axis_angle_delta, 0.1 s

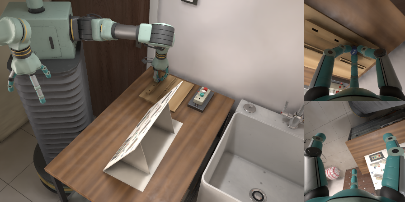R 383 23 1175, 0 0 -100, 0 100 0, 142, tips 0 -82 147, 71 41 147, -71 41 147. L 22 571 894, 0 -1 -100, -93 -38 0, 17, tips 0 17 146, 14 -8 146, -14 -8 146. Base. Camera 1175 326 1853, -71 13 -70, 13 99 6

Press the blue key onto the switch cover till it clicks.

right position: 0.0 0.0 0.0; rotation: 0.75 -0.66 -0.02 0.1
left position: 0.0 -0.1 -0.1; gripper: 0.1; thumb: 0.0 -0.6 -0.2; index: -0.5 0.3 -0.2; middle: 0.6 0.4 -0.3
